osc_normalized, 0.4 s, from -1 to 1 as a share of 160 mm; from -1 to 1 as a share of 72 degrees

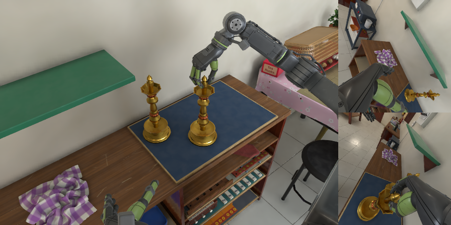R 565 -180 291, 0 0 -100, 48 88 0, 17, tips 14 32 123, 25 63 125, 6 64 124, -10 41 58, -21 40 52. L 407 302 332, 61 -76 -24, -64 -65 41, 96, tips 15 12 123, 21 -106 124, 4 -106 125, -13 -107 122, -28 -104 102. Base. Camera 110 454 841, 54 -52 -66, -73 -68 -6

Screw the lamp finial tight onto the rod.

[-0.005, 0.008, -0.006, 0.002, 0.008, -0.604, 0.96, 0.000, 0.000, 0.000, -0.002, -0.010, 0.000, -0.003, -0.008, -0.001, 0.000, 0.000, 0.000, -0.003, 0.007, -0.006, 0.000, 0.000, 0.000, 0.000, 0.000, 0.000, -1.00, 0.000, 0.000, 0.000, 0.000, 0.000, 0.000, 0.000, 0.000, 0.000, 0.000, 0.000, 0.000, 0.000, 0.000, 0.000, 0.000, 0.000, 0.000]
